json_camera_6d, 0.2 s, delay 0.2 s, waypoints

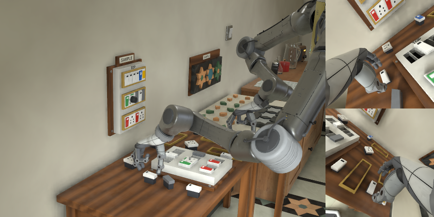R 325 103 1641, -2 96 29, -86 -17 48, 68, tips 12 9 134, 25 93 135, 7 93 136, -11 43 71. L -44 203 1362, -2 96 29, 86 17 -49, 57, tips 13 -14 134, 25 -87 135, 7 -88 136, -11 -43 71. Camera 647, 2 -96 -29
{"right": {"position": [0.325, 0.103, 1.641], "rotation": [-0.508, 0.239, -0.827, -0.861, -0.167, 0.481], "gripper": 0.068, "thumb": [0.012, 0.009, 0.134], "index": [0.025, 0.093, 0.135], "middle": [0.007, 0.093, 0.136], "ring": [-0.011, 0.043, 0.071]}, "left": {"position": [-0.044, 0.203, 1.362], "rotation": [0.516, -0.238, 0.822, 0.856, 0.166, -0.489], "gripper": 0.057, "thumb": [0.013, -0.014, 0.134], "index": [0.025, -0.087, 0.135], "middle": [0.007, -0.088, 0.136], "ring": [-0.011, -0.043, 0.071]}}

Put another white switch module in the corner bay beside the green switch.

{"right": {"position": [0.325, 0.103, 1.641], "rotation": [-0.508, 0.238, -0.828, -0.861, -0.167, 0.480], "gripper": 0.069, "thumb": [0.012, 0.009, 0.134], "index": [0.026, 0.093, 0.135], "middle": [0.007, 0.093, 0.136], "ring": [-0.011, 0.043, 0.070]}, "left": {"position": [-0.044, 0.217, 1.366], "rotation": [0.531, -0.234, 0.814, 0.847, 0.173, -0.503], "gripper": 0.049, "thumb": [0.014, -0.018, 0.134], "index": [0.025, -0.082, 0.135], "middle": [0.007, -0.083, 0.135], "ring": [-0.011, -0.043, 0.070]}}
